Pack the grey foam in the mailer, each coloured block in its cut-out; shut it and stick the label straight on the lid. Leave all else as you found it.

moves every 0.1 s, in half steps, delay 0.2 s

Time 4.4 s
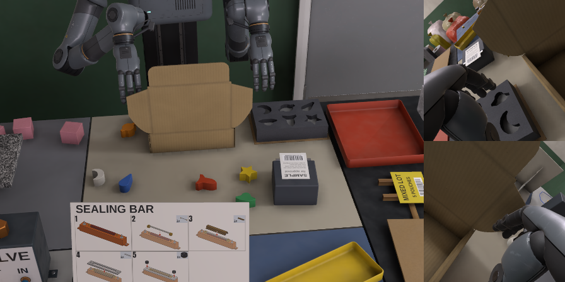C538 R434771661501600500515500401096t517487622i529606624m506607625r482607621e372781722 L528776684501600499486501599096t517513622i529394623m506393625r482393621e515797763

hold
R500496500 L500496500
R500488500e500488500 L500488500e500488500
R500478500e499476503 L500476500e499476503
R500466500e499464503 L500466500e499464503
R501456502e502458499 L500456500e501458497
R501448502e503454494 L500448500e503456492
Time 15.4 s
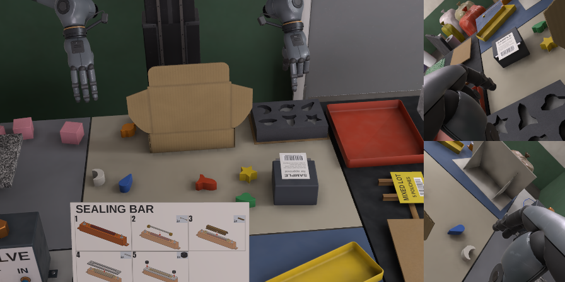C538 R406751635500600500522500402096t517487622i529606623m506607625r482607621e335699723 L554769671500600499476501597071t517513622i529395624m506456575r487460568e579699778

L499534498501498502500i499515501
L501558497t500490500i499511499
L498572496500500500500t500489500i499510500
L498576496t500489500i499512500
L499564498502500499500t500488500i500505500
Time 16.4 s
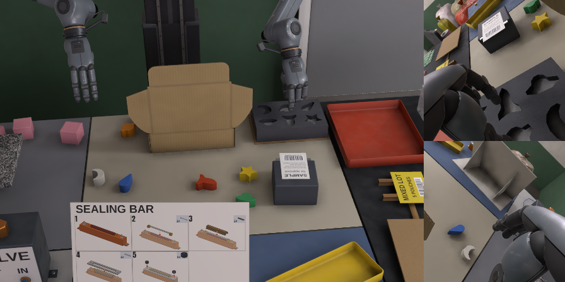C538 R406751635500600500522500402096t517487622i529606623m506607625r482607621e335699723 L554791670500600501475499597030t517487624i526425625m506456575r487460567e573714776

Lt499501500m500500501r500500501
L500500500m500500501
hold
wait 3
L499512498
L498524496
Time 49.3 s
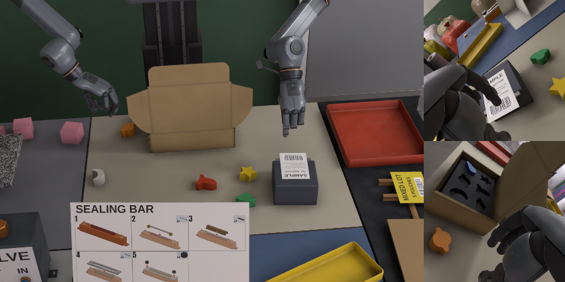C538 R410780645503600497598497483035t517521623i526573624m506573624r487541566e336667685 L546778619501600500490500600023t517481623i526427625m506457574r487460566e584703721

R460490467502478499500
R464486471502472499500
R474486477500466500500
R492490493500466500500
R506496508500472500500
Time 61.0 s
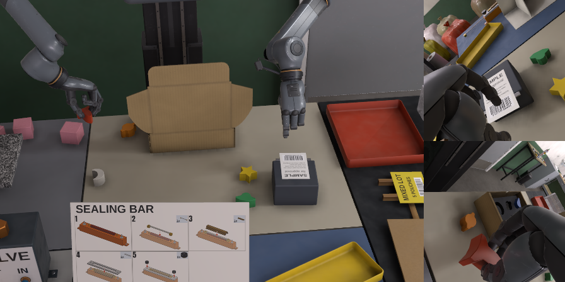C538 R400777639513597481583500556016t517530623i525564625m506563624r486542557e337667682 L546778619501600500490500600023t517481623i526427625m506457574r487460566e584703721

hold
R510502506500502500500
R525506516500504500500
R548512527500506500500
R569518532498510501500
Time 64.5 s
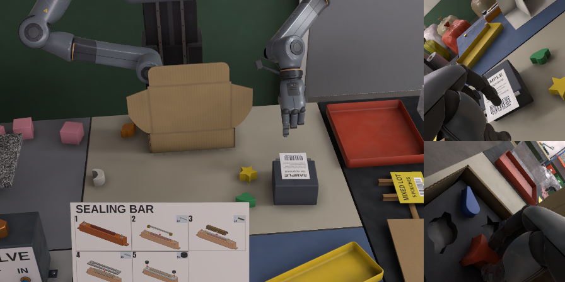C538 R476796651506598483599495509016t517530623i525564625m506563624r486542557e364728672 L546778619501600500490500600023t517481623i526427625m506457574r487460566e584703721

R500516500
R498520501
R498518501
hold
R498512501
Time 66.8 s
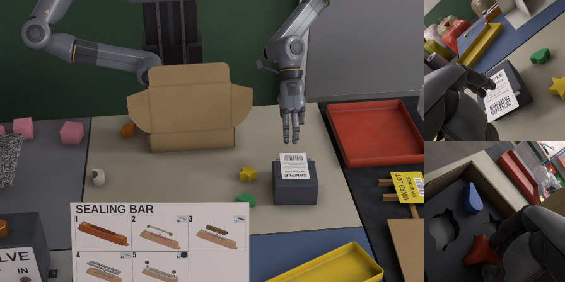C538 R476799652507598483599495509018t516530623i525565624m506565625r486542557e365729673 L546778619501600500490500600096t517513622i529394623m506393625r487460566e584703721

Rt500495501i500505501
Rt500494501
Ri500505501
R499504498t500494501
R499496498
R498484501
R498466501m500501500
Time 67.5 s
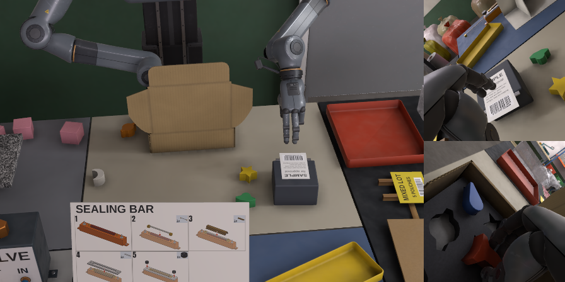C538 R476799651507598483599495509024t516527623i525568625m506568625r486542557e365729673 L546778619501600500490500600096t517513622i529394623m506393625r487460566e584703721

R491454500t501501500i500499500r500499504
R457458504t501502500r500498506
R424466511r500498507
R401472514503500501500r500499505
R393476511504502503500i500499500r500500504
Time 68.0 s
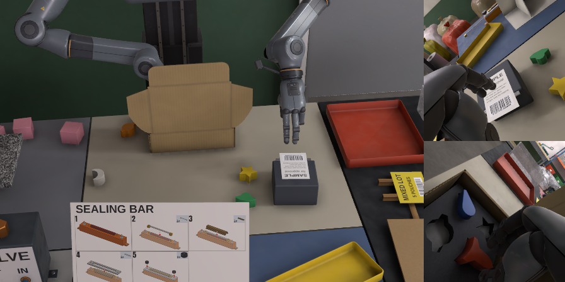C538 R472791652506598483600495509029t516523624i526570625m506569625r487541560e360724672 L546778619500600500490500600096t517513622i529394623m506393625r487460566e584703721

R392480505504502503500
R394482501
R393484495505500502500
R394486488
R396488478505502502500
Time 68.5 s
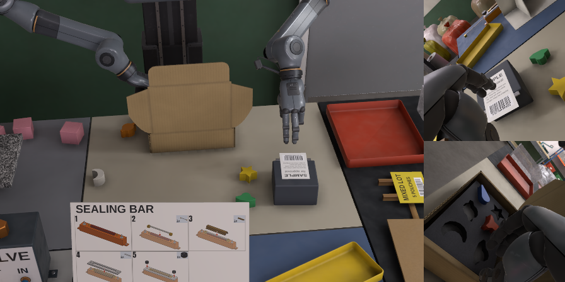C538 R444784654505599485600496507028t517524624i526569625m506569625r487540567e340701681 L546778619501600500490500600096t517513622i529394623m506393625r487460566e584703721

R401492471505502502500
R413496460506502503500
R426496449506502503500
R438498438
R449500421507502501500
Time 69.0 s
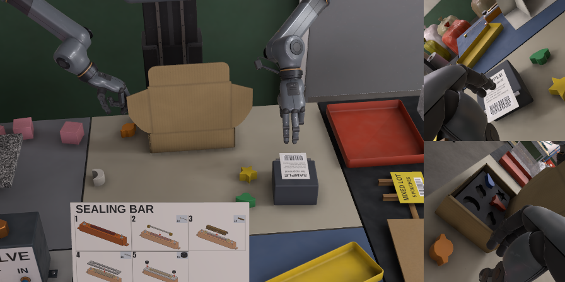C538 R417782648504599489600497506028t517524624i525569625m506569625r487540567e336673683 L546778619501600500490500600096t517513622i529394623m506393625r487460566e584703721

R468498406510502502500
R490496395508502503500
R510494395508502503500
R527492405509504504500
R532492424506504503500e532524445
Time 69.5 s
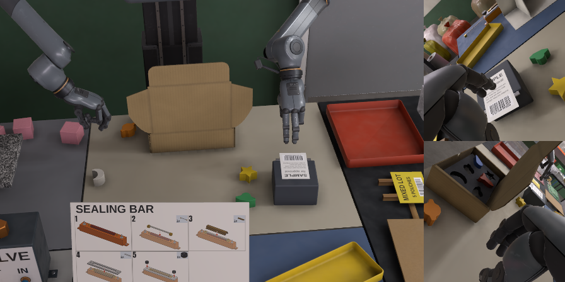C538 R406781626502600494600498503028t517524624i525569625m506569625r487540567e338674675 L546778619501600500490500600096t517513622i529394623m506393625r487460566e584703721

R526494450504502503500e526514459
R516496474
R506498490
hold
hold
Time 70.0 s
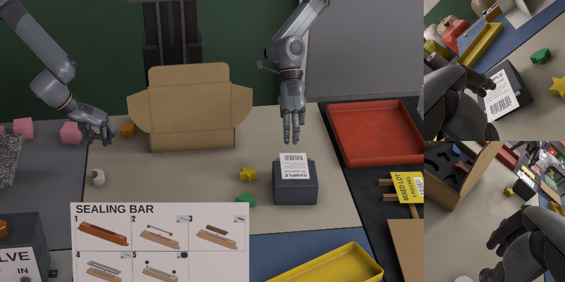C538 R412780608500600500600500501028t517524624i525569625m506569625r487540567e345680663 L546778619501600500490500600096t517513622i529394623m506393625r487460566e584703721

hold
hold
hold
R501500502
hold
hold
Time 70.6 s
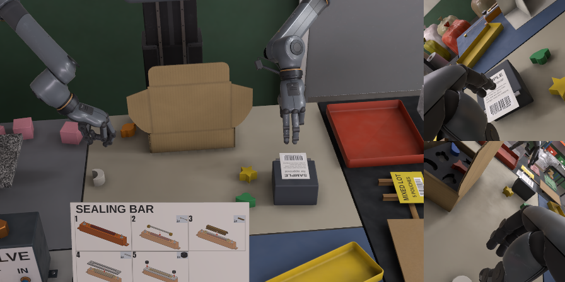C538 R412779608500600500600500501028t517524624i525569625m506569625r487540567e345680663 L546778619501600500490500600096t517513622i529394623m506393625r487460566e584703721

hold
B503500500
B513500500
B525500500
B529500500
B521500500
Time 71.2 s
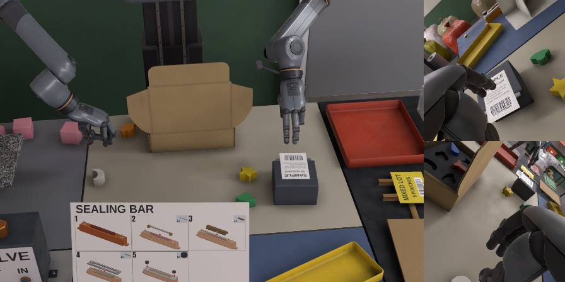C538 R412779607500600499600500501028t517524624i525569625m506569625r487540567e345680661 L546777618501600500490500600096t517513622i529394623m506393625r487460566e584703719

hold
hold
hold
hold
hold
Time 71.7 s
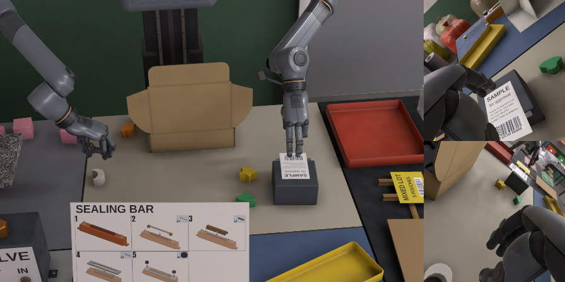C538 R413780596500600500600500501028t517524624i525569625m506569625r487540567e346680652 L547779607501600501490499600096t517513622i529394623m506393625r487460566e584703710

hold
hold
hold
hold
hold
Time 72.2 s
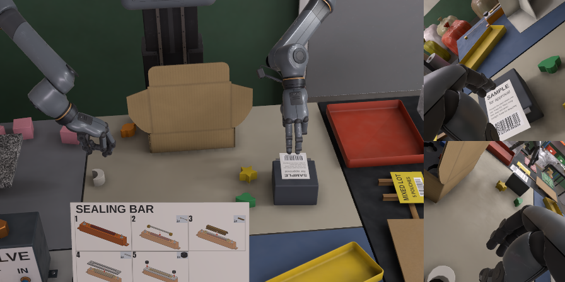C538 R413780597500600500600500501028t517524624i525569625m506569625r487540567e346680653 L547778608501600501490500600096t517513622i529394623m506393625r487460566e584703710

L492506493500504500500t500495502i499505502m500506500
L481514481500508500500t500490502i499511502m500511500
L463520463500516500500t500488501i499510501m500512500
L449524450500522500500t500489501i499511500m500512500
L439526440500526500500i499509499m500512500
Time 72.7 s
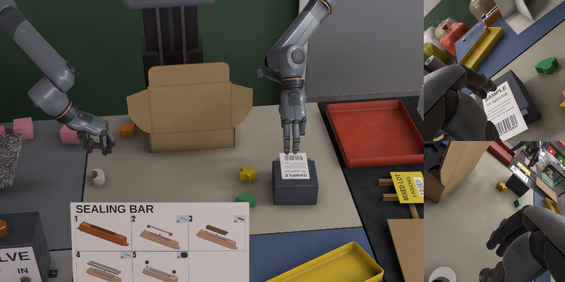C538 R413779598500600500600500501028t517524624i525569625m506569625r487540567e346680653 L545779607501600500493500600093t517509623i529399625m506399625r487460566e584705709

L432528432498528501500i499510500m500512500
L428532432498530501500t500497498i499511500m500511500
L428538436499530503500t500493499i500505500m500505500
L435540441499526503500t500491500i500504500m500504500
L444538450498520501500t500501500i500501500m500501500
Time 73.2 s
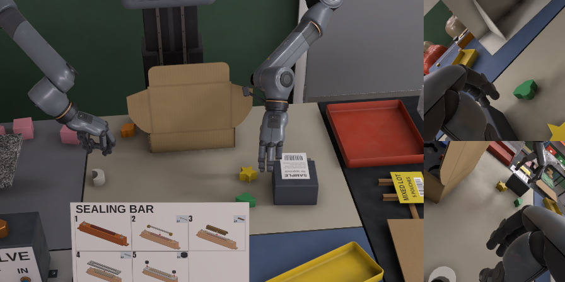C538 R413779598500600500600500501028t517524624i525569625m506569625r487540567e346680653 L529787591501600500517500599063t517497624i527416625m506418625r487460566e577716691

L462530466500514500500t500498500i500504500m500504500r500500499
L478518480500508500500i500502500m500501500r500500501
L490508489t500496500
Lt500495500r500500501
Lt500499500i500501500
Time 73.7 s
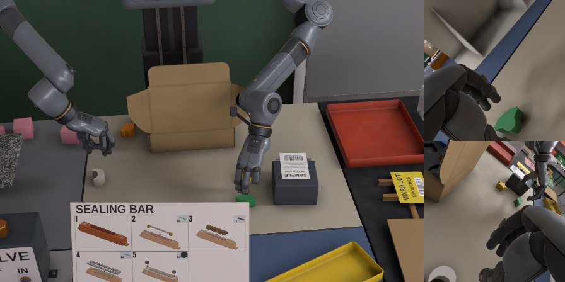C538 R413780598500600500600500501028t517524624i525569625m506569625r487540567e346680653 L516795580500600500534500594052t517491624i526421625m506422625r487460566e567722677

Lt500496500i500503500m500502500r500500499
L502500499t500498500i500500499m500499500
L501510497i500499500m500499500
L498520496m500499500
L496532497
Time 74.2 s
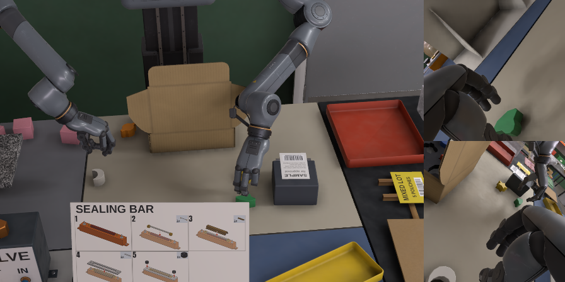C538 R413780598500600500600500501028t517524624i525569625m506569625r487540567e346680653 L516796579500600500534500594047t517486624i526423624m506422625r487460566e567722677

L498540496
L499538498
L500526500
L501514502
hold
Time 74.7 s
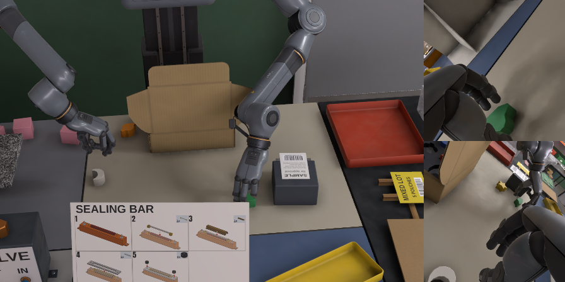C538 R413780598500600500600500501028t517524624i525569625m506569625r487540567e346680653 L515805578500600500534500594048t517485624i526421625m506421625r487460566e563726676

L500500500
hold
Lt500497500i500503500m500503500
Lt500491500i499509500m500509500
Lt500488500i499512500m500512500
Lt500488500i499508500m500511500
Lt500496499i500503499m500502499
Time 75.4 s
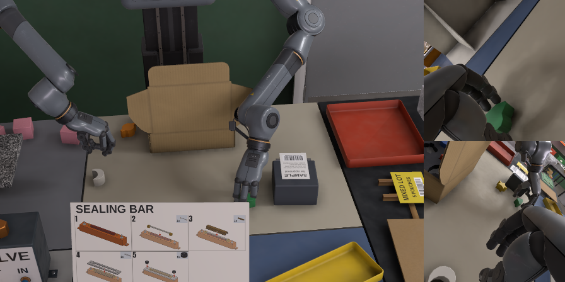C538 R413780598500600500600500501028t517524624i525569625m506569625r487540567e346680653 L515806578500600500534500594041t517482624i526425625m506425625r487460566e562726676

Lt501492497i500504498m500502498r500500498
Lt501487496i499507498m500504497r500500497
Lr500500497
Lt501487497i499508498m500506498r500500497
Lr500500497
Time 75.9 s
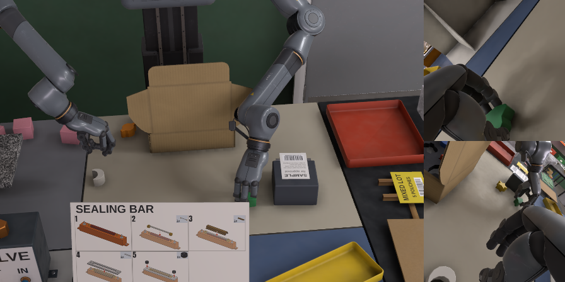C538 R413780598500600500600500501028t517524624i525569625m506569625r487540567e346680653 L515806578500600500534500594028t517475623i526431624m506432624r487460565e562726676

Lt501487497r500500497
Lt501486497r500500497
L500502500
Lt502486497r500499498
Lr500499498
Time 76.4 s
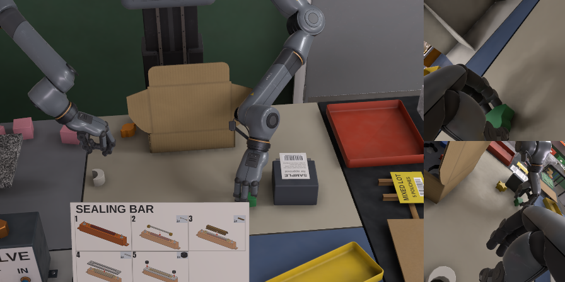C538 R413780598500600500600500501028t517524624i525569625m506569625r487540567e346680653 L515806578500600500534500594027t517475623i525431624m506432624r487460560e562726676

hold
L500498500
L500486500r500499499
L501470502e516484501
L507448505500506500500e533464498
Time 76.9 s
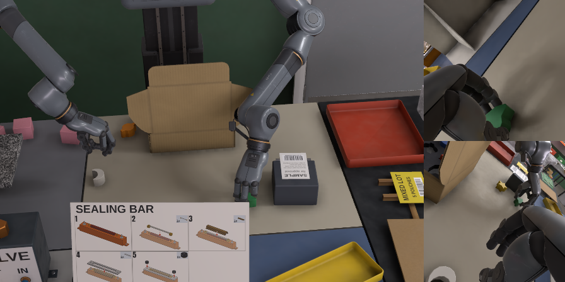C538 R413780598500600500600500501028t517524624i525569625m506569625r487540567e346680653 L515806578500600500534500594027t517475623i526431624m506432624r487459557e562727676

L516430509500516500500
L531420520500526500500
L542420532500532500500
L548426545501536502500
L554434555501538502500
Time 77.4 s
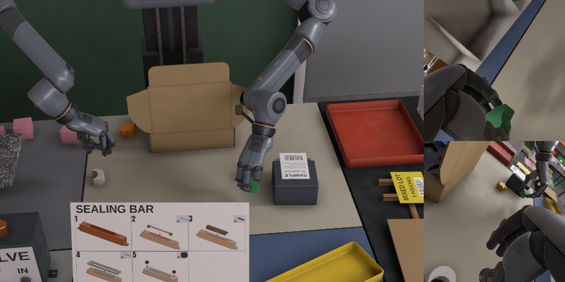C538 R413780598500600500600500501028t517524624i525569625m506569625r487540567e346680652 L518792581500600499544500590027t517475623i526431624m506432624r486458557e572715677

L555446566501538502500
L553456574503536501500
L551464579503536501500
L547474584501536502500
L542482589501538502500
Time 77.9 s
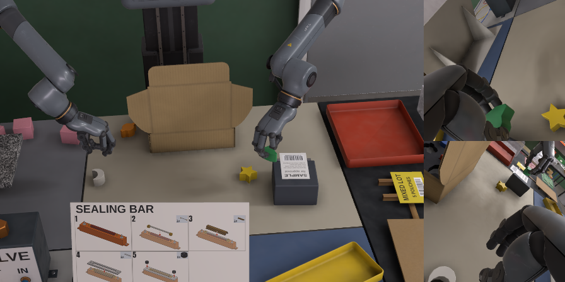C538 R413780598500600500600500501028t517524624i525569625m506569625r487540567e346680652 L532776596500600499571501571027t517475623i526431624m506432624r486458557e586689684

L539490590501538502500
L531498590503536501500
L525504591503536501500
L518512590501538502500
L511520589501538502500
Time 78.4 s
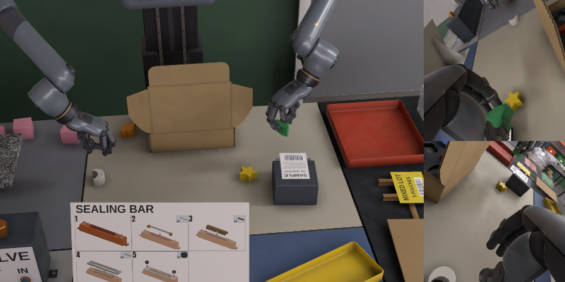C538 R413779598500600500600500501028t517524624i525569625m506569625r487540567e346680652 L543772619500600499590500544027t517475623i526431624m506432624r486458557e589673696

L505526586500538500500
L500530581500538500500
L494538573503536501500
L489544565503536501500
L483552554500536500500
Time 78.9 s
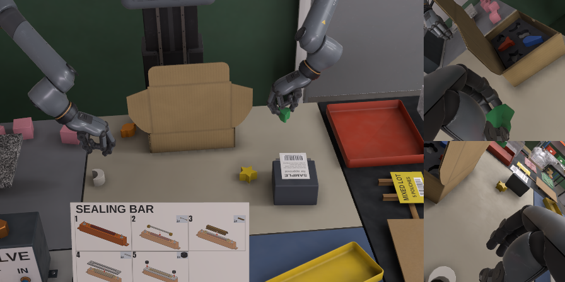C538 R413779598500600500600500501028t517524624i525569625m506569625r487540567e346680652 L546778642500600499599500510027t517475623i526431624m506432624r486458557e589668702

L480558544500536500500
L479562529500534500500e500558482
L480560513500528500500e497560477
L484548499500520500500
L490532494500512500500
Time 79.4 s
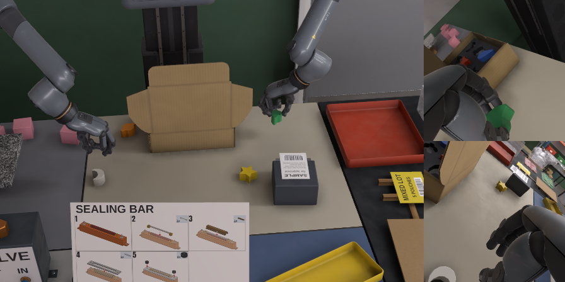C538 R413779598500600500600500501028t517524624i525569625m506569625r487540567e346680652 L542792655499600500597501477027t517475623i526431624m506432624r486458557e589679701

L495516496500506500500
hold
hold
L500498500499500498500
hold
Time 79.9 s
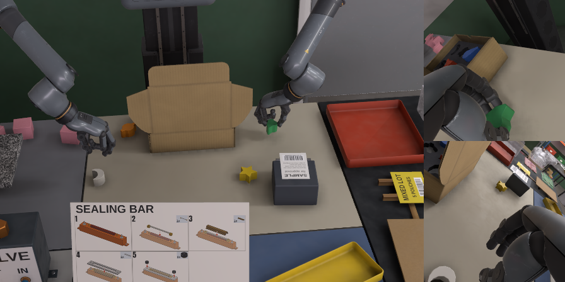C538 R413779598500600500600500501028t517524624i525569625m506569625r487540567e346680653 L539800655499600500594501467027t517475623i526431624m506432624r486458557e588688697

hold
L500510500
L500520500
L501524502
L501522502
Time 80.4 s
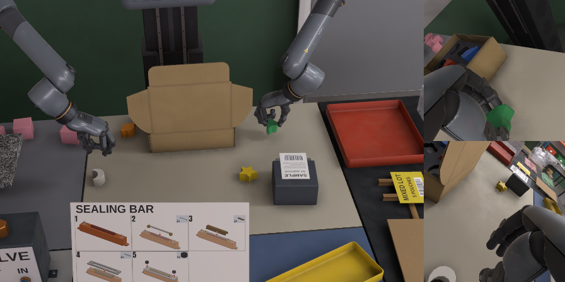C538 R413780598500600500600500501028t517524624i525569625m506569625r487540567e346680653 L540801655500600500594500467027t517475623i526431624m506432624r486458557e588688697

L500520500
L500514500
L500506500
hold
hold
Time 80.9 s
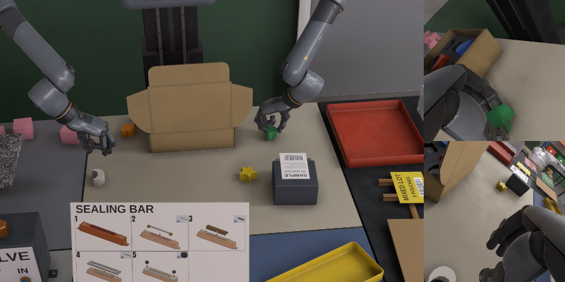C538 R413780598500600500600500501028t517524624i525569625m506569625r487540567e346680653 L540806655500600500594500467027t517475623i526431624m506432624r486458557e587693696

Lt502489498i499506499m500504499
Lt501496500i500502500m500501500
Lt500501500i500499500m500499500
Li500499500m500499500
Lt500502500i500498500m500498500
Lt500502500i500498500m500498500
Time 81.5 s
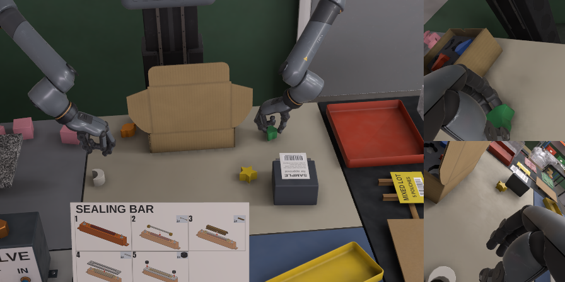C538 R413780598500600500600500501028t517524624i525569625m506569625r487540567e346680653 L540806655500600500594500467029t517476624i526430625m506431624r486458557e587693696

Lt500503500i500497500m500497500
Lt500503500m500497500r500501503
Li500498500m500497500r500501505
Lr500501505
Lr500501506
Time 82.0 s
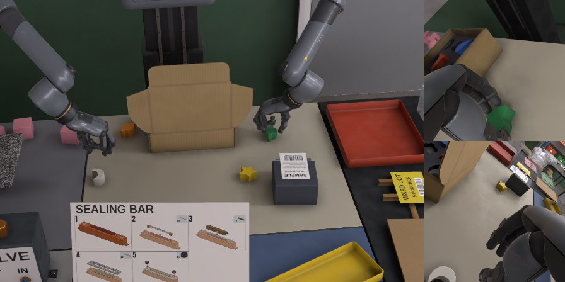C538 R413780598500600500600500501028t517524624i525569625m506569625r487540567e346680653 L540806655500600500594500467036t517480624i526427625m506428624r487458557e587693696

Lr500501505
L500498500
L500490500r500500502
L500478500
L500464500
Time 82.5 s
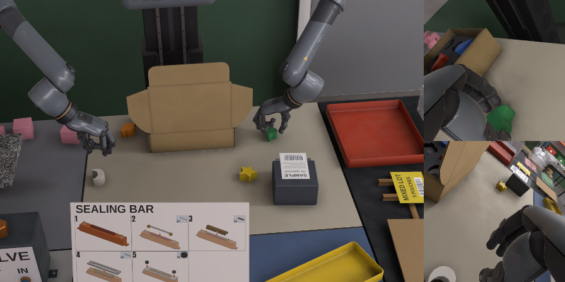C538 R413780598500600500600500501028t517524624i525569625m506569625r487540567e346680653 L540806655500600500594500467038t517481624i526426625m506426624r487460566e587693696

L500450500
L500428500
L502412495501498502500
L508424469501486502500
L516448440498474501500
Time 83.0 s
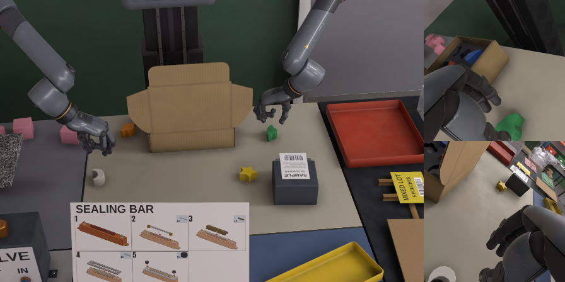C538 R413780598500600500600500501028t517524624i525569625m506569625r487540567e346680653 L540795655500600500594500467038t517481624i526426625m506426624r487460566e589684699

L523470420498466501500
L526484416498464501500
L525492419496464502500
L523492424496462500500e499506485
L523494432496462500500
